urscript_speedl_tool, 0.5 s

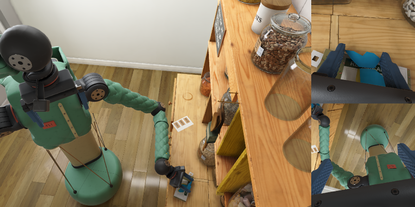R -249 458 338, 0 100 0, -87 0 -49, 110. L 198 1244 401, 77 57 -29, -35 0 -94, 59. Camera 2125, 0 78 63, 100 0 0

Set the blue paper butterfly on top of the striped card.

speedl(in_tool([0.000, 0.000, 0.000, 0.00, 0.00, 0.00]), a=5) # right
rq_move(0) # right
speedl(in_tool([0.002, -0.001, 0.001, 0.00, 0.00, 0.00]), a=5) # left
rq_move(58) # left
